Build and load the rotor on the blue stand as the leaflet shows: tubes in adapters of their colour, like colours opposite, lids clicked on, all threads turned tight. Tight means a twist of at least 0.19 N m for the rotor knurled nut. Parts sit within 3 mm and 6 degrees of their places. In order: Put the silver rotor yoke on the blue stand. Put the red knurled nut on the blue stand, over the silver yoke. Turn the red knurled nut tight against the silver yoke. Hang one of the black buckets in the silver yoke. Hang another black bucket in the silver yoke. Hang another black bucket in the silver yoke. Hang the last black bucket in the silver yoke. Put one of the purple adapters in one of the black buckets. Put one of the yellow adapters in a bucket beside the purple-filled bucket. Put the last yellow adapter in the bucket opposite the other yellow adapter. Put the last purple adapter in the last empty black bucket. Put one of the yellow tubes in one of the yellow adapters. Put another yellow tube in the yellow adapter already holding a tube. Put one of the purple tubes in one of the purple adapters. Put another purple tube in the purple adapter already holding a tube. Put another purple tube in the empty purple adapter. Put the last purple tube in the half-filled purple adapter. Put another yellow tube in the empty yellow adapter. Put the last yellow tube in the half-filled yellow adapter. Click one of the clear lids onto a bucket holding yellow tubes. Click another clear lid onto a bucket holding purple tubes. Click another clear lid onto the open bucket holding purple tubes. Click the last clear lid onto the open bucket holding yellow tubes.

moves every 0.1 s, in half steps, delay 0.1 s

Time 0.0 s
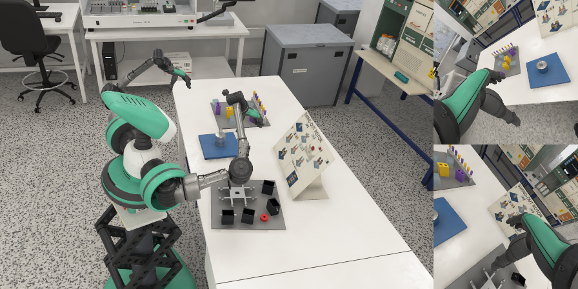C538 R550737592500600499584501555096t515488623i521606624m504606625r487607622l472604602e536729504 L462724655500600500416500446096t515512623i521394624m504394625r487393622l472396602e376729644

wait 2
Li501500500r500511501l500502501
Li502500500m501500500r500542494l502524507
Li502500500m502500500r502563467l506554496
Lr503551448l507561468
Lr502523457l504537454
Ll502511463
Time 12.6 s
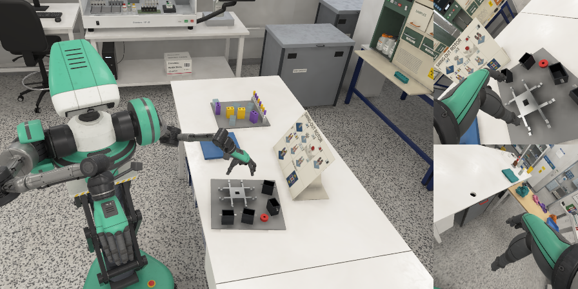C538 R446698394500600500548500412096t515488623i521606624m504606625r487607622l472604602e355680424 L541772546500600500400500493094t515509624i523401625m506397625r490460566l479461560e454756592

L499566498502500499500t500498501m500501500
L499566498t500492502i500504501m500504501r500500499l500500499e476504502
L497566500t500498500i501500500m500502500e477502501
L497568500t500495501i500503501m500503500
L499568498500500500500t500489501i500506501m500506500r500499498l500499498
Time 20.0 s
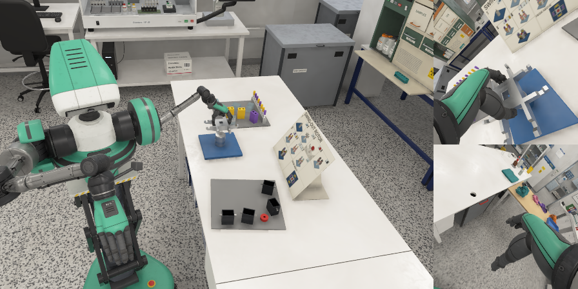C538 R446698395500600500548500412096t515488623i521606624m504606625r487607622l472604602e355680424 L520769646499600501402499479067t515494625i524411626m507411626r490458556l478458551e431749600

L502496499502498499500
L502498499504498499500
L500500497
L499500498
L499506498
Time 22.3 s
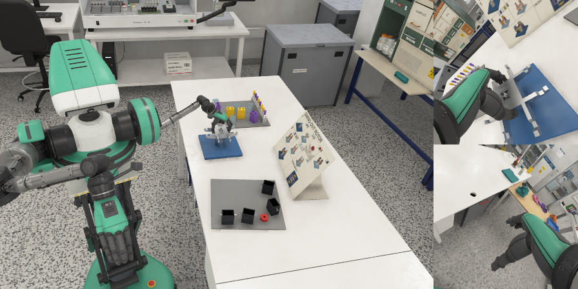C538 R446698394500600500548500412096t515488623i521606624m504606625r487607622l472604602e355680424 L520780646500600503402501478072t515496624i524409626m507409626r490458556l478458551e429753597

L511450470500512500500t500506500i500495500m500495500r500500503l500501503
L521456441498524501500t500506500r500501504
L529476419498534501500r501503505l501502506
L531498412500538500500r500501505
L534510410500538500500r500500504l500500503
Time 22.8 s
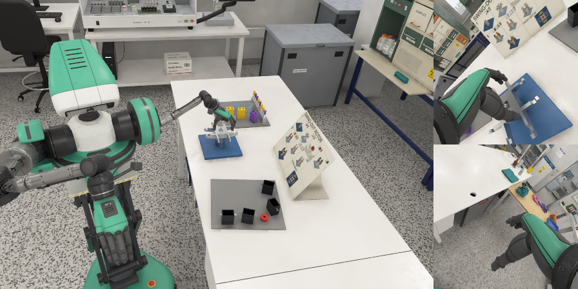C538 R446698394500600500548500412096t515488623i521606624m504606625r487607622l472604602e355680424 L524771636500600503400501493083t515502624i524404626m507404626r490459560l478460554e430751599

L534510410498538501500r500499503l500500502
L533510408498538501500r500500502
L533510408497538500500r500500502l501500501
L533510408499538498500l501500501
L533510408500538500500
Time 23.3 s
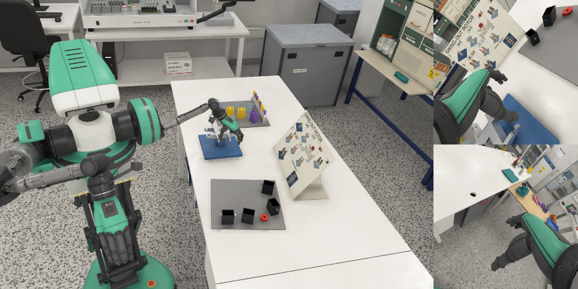C538 R446698394500600500548500412096t515488623i521606624m504606625r487607622l472604602e355680424 L533774612501600503404500527084t515503624i524404626m507404626r490460565l478461558e435753597

L531512409498536501500
L534510410497536500500
L534510410499538498500
L534510410500538500500
L531510409498538501500
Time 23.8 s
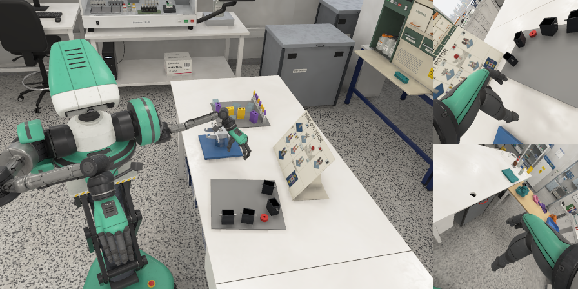C538 R446698394500600500548500412096t515488623i521606624m504606625r487607622l472604602e355680424 L542777589501600502418500557084t515503624i524404626m507404626r490460566l479461559e444754597

L533510408498538501500
L533510408500538500500
L534510410500538500500
L531510409497536500500
L531510409497536500500
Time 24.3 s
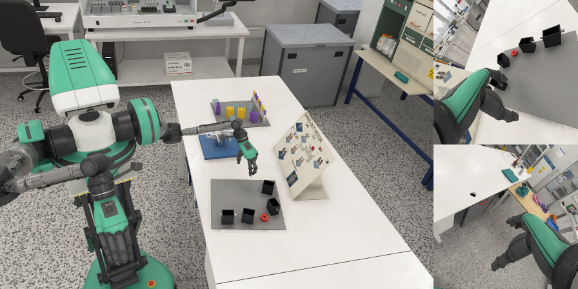C538 R446698394500600500548500412096t515488623i521606624m504606625r487607622l472604602e355680424 L551780565501600502442499581084t515503624i524404626m507404626r490460566l479461559e459753594

L533510408499538498500
L534510410500538500500
L534510410500536500500
L533510408500536500500
L533510408497538500500
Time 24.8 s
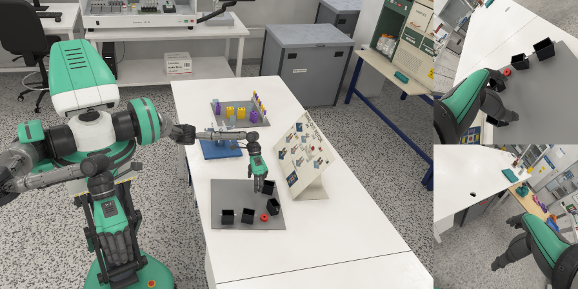C538 R446698394500600500548500412096t515488623i521606624m504606625r487607622l472604602e355680424 L559783542500600501472499596084t515503624i524404626m507404626r490460566l479461559e477749587

L531510409497538500500
L533512411499536498500
L531516415499534498500
L527528426499530498500
L521540441499524498500
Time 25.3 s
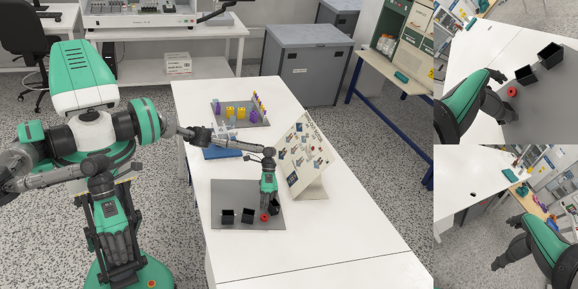C538 R446698394500600500548500412096t515488623i521606624m504606625r487607622l472604602e355680424 L568787519500600501505499600084t515503624i524404626m507404626r490460566l479461559e495741572

L512548464499514498500
L503548485
L499534498
L498516501
hold
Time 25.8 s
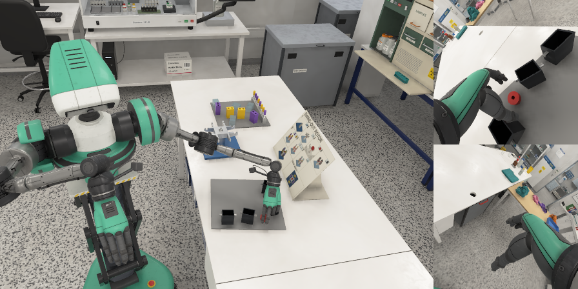C538 R446698394500600500548500412096t515488623i521606624m504606625r487607622l472604602e355680424 L571797511500600501516499599084t515503624i524404626m507404626r490460566l479461559e500740560

hold
L500500500
hold
hold
hold
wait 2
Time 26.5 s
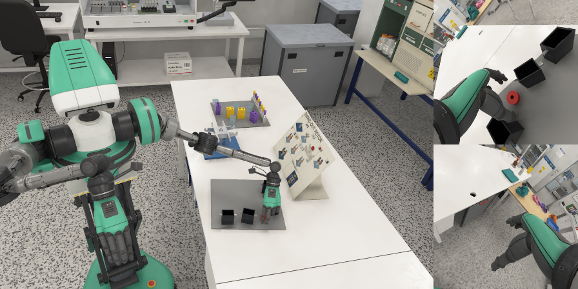C538 R446698394500600500548500412096t515488623i521606624m504606625r487607622l472604602e355680424 L571798511501600500516500599084t515503624i524404626m507404626r490460566l479461559e500740560

hold
L498514501t500495500i500504500m500505500
L500528503498498501500t500489500i500510500m500511500
L500534503t500489500i500510500m500512500
L500528503t500489500i500510500m500512500
L498516501t500497500i500503500m500505500
Lt500497500i500503500m500504500
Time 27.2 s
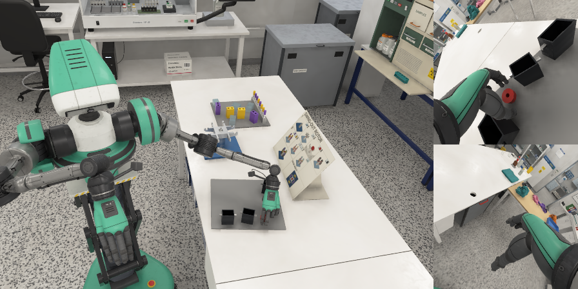C538 R446698394500600500548500412096t515488623i521606624m504606625r487607622l472604602e355680424 L571804511500600500515500599060t515491625i524415626m507416626r490460566l479461559e500741558

Lt500501500i500499500
Lt500495500i500503500m500504499r500500499
L500500500t500498500m500503500r500501500
Lt500496500i500504500m500505500r500500501
Lt500496500i500505500m500505500r500500501
Lt500496500i500505500m500505500
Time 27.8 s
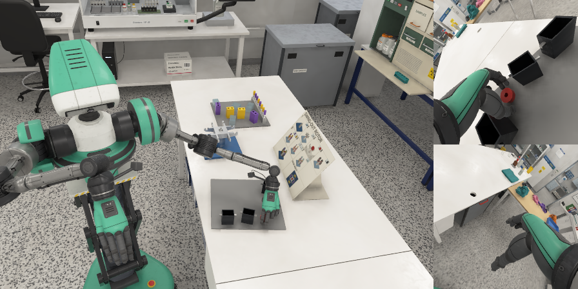C538 R446698394500600500548500412096t515488623i521606624m504606625r487607622l472604602e355680424 L571805511500600500515500599050t515486625i524419626m507423625r490460566l479461559e500741557

Lt500496500i500506500m500505500
Lt500496500i500507500m500505500
Lt500496500i500507500m500505500
Lt500495500i500507500m500506500
Lt500498500i500507500m500501500
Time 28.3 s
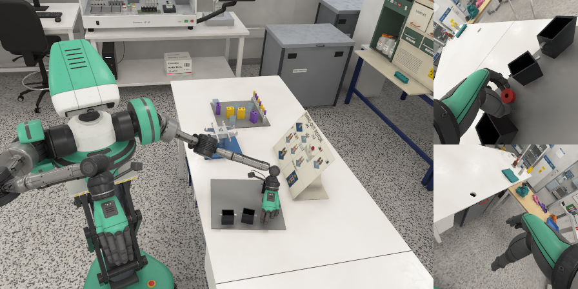C538 R446698394500600500548500412096t515488623i521606624m504606625r487607622l472604602e355680424 L571805511500600500515500599035t515480625i524429626m507431626r490460566l479461559e500741557

Lt500500499i500507499
Lt500494499i499503499m500504499r500500499
Lt501488498i499504498m500506498r500500497l500500498
L500496500i499503499
L498478501t501488498i499504499r500500497l501500497
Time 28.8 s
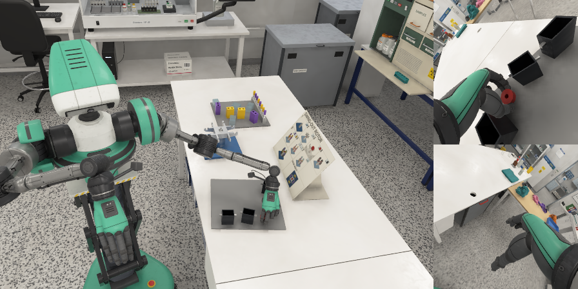C538 R446698394500600500548500412096t515488623i521606624m504606625r487607622l472604602e355680424 L571805511500600500515500599031t515480624i524434625m507433626r490460565l479461558e500741558

L498458507500496500500t501488498i499505499m499506498r500500497
L490444532500486500500r500500497l501499498
L479442559500476500500r500500497l500500498
L470454579500470500500t501488498i499506499r500500497l500500498
L466470588498464501500t501486497i499507498l500500498
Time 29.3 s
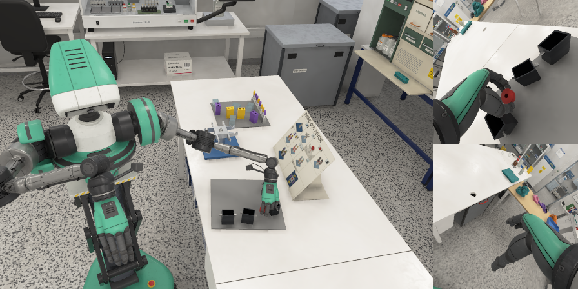C538 R446698394500600500548501412096t515488623i521606624m504606625r487607622l472604602e355680424 L569795517500600500506500600031t515479624i524433626m506433626r490460561l479460555e496742570

L465480593500462503500t501485497m500508497r500499497l500499498
L467482595501462502500t501484497i499508498l500499498
L468484594501462502500
L465484593501462502500r499499499l500499499
L465484593501462502500l500499499
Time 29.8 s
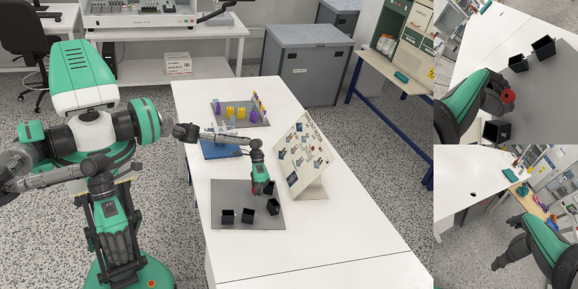C538 R446698394500600500548500412096t515488623i521606624m504606625r487607622l472604602e355680424 L560788540501600500474501597030t515479625i524434626m506433625r490459557l479459552e478747589

L465484593501462502500
L467484595501462502500r500498499
L465484593501462502500
L467484592500462500500
L467484592500462500500
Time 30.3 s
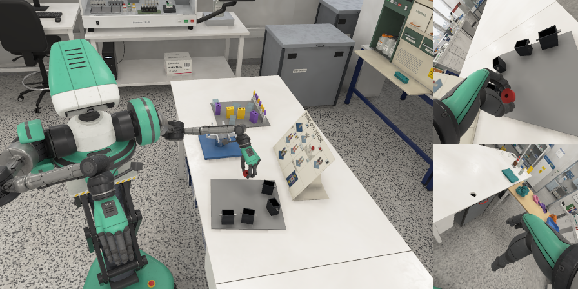C538 R446698394500600500548500412096t515488623i521606624m504606625r487607622l472604602e355680424 L551784564501600500443500582030t515479625i524434626m506433625r490457556l478458551e459750597

L467484592501462502500
L466484590501462502500
L466482590501462502500
L467482592500464500500
L465482593500464500500
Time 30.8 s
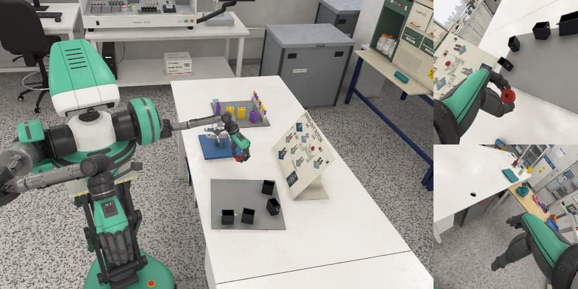C538 R446698394500600500548500412096t515488623i521606624m504606625r487607622l472604602e355680424 L542779588501600500419500558030t515479625i524434626m506433625r490457556l478458551e443751600

L467484592500462500500t500484497
L466482590501462502500
L466482590501462502500
L467482592500462500500
L467482592500462500500
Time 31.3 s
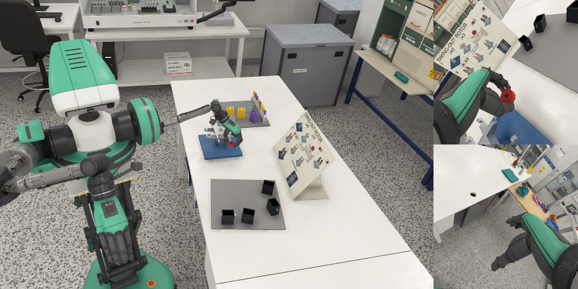C538 R446698394500600500548500412096t515488623i521606624m504606625r487607622l472604602e355680424 L533775611500600500404500528030t514479625i524434626m506433625r490457556l478458551e433749601

L467482592500464500500e483496501
L467482592503464500500e498510491
L467482589501462502500e502510490
L469484585500464500500
L473488571500470500500
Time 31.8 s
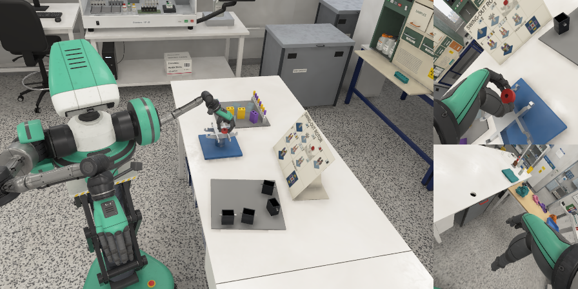C538 R446698394500600500548500412096t515488623i521606624m504606625r487607622l472604602e355680424 L525770635501600500400501495030t514479625i524434626m506433625r490457556l478458551e430749600

L481494552503478500500e503502500
L490498529503488500500e512512493
L498502510e515514490
L500504500
hold
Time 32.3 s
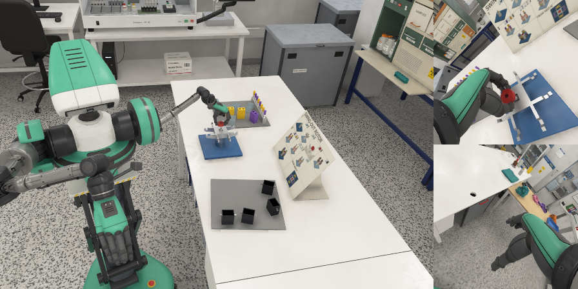C538 R446698394500600500548500412096t515488623i521606624m504606625r487607622l472604602e355680424 L520769647501600501402501479030t514479625i524434626m506433625r490457556l478458551e431750600

hold
hold
L502504499498500501500
L504510499
L504510499
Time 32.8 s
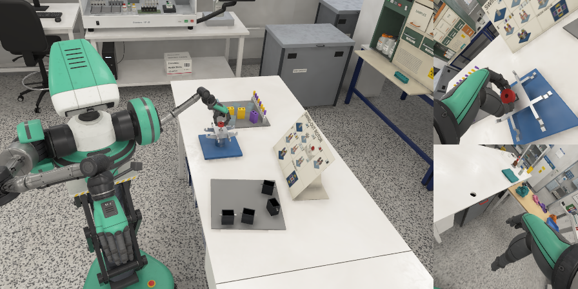C538 R446698394500600500548500412096t515488623i521606624m504606625r487607622l472604602e355680424 L521770647500600501402500479030t514479625i524434626m506433625r490457556l478458551e432750599

L503506500
hold
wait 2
L500500500
L500502500
L499510498498500501500
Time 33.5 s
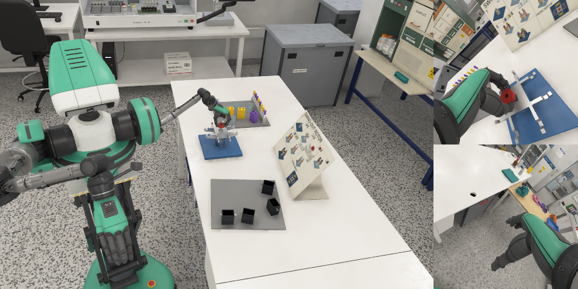C538 R446698394500600500548500412096t515488623i521606624m504606625r487607622l472604602e355680424 L521771647500600501402500479030t514479625i524434626m506433625r490457556l478458551e432751599

L499516498
L500514500
L500508500
L500506500
L500506500
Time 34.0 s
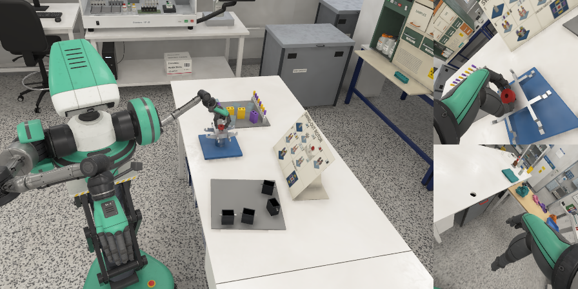C538 R446698394500600500548500412096t515488623i521606624m504606625r487607622l472604602e355680424 L521774647500600500402500479030t514479625i524434626m506433625r490457556l478458551e432751599

hold
hold
L497502500502516499500t501492499i500504499m500504499
L496502498503536500500t500501500i500501500m500501500
L496502498503570500500t499500500i500501500m500501500
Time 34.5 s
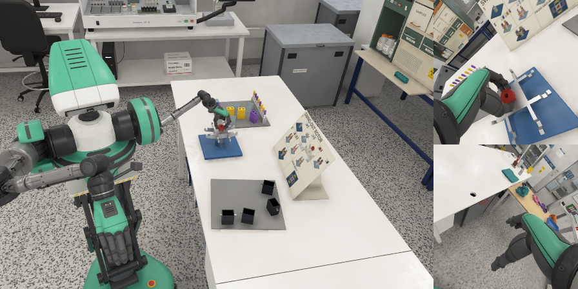C538 R446698394500600500548500412096t515488623i521606624m504606625r487607622l472604602e355680424 L521775647500600501401500486031t514479625i524433626m506432625r490457556l478458551e432750599

L496502498500598500500t500499500i500501500m500501500
L496500501500614500500t500499500e564444546
L498498501500618500500
L500496500500618500500
L500496500498614501500i499503499m500503499
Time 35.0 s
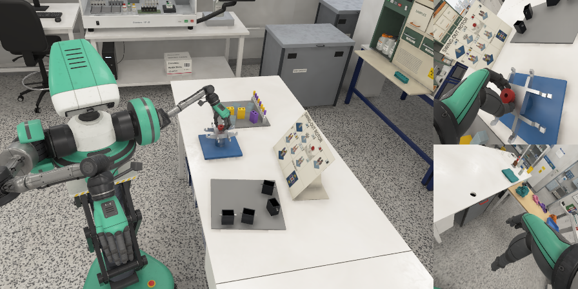C538 R446698394500600500548500412096t515488623i521606624m504606625r487607622l472604602e355680424 L521775646500600502420499560033t515480625i524432626m506431626r490457556l478458551e443740608

L499496498498598501500t499498500
L497496500500576500500i499504499
L497496500500542500500t499497499m500502499
L498498501500516500500
L498498501i499504499
